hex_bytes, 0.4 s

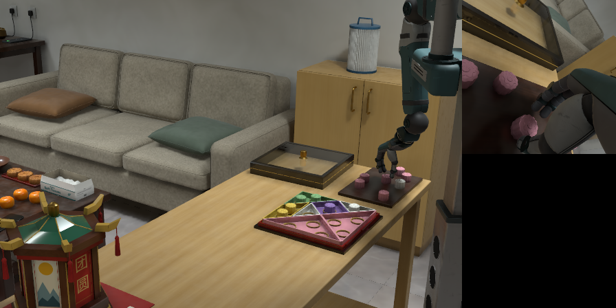R 549 780 2061, 5 100 2, -41 0 91, 39, tips 15 20 124, 21 73 125, 4 74 125. Base. Camera 834, 0 33 94, 100 -1 0

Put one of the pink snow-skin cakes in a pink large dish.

80A8068B280080080097B800800800800800800800800800800800800
